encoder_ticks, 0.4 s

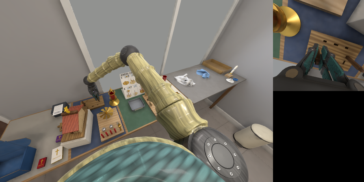R joints 100 8 44 71 -60 -54 -126, 870 7 84, -1 0 -100, 10 100 0, 13. Torso joints 793. Base. Camera 120 -41 825, 60 -35 -72, -50 -86 0
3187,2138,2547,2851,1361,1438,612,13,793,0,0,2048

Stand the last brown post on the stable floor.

3186,2139,2546,2850,1362,1438,610,0,793,0,0,2048
